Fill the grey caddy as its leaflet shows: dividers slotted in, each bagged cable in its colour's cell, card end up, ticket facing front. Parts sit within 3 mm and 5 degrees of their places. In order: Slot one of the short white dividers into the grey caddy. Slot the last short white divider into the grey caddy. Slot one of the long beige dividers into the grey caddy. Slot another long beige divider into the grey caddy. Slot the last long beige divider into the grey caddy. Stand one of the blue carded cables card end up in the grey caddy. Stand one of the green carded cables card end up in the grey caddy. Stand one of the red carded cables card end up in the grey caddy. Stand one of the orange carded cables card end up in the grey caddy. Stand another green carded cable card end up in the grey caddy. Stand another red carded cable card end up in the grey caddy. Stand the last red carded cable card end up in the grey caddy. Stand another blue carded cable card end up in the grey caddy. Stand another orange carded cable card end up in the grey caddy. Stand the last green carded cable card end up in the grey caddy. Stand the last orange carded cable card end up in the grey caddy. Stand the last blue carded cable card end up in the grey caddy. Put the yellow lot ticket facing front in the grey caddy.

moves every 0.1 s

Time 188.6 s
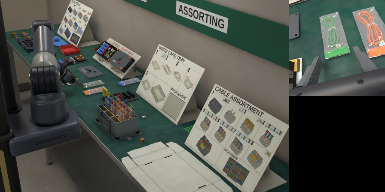C525 R411741795564567537551499414066e383637718

R510509506
R509507505501500500500
R505504502
hold
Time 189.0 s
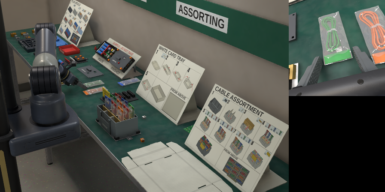C525 R414743797564567538551500414066e385641720

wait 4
R499499499
hold
hold
hold
R500499499500500500487
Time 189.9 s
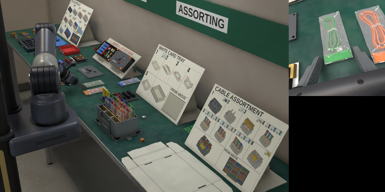C525 R413743797564567538551500414066e385641720

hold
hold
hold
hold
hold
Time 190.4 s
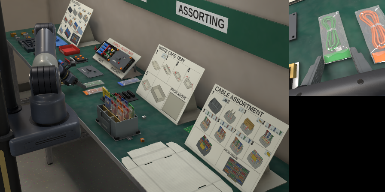C525 R413743797564567538551500414056e385641720

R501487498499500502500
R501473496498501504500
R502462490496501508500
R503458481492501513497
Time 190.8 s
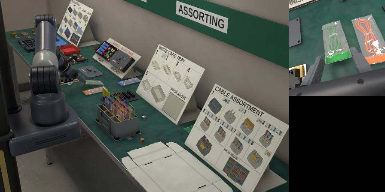C525 R414731794558574534550500413056e387630717

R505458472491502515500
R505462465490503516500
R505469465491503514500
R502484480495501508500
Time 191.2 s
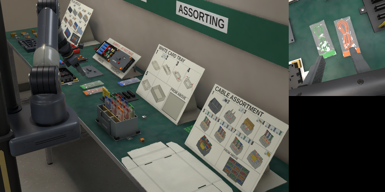C525 R415716781542588523547500412053e394609706

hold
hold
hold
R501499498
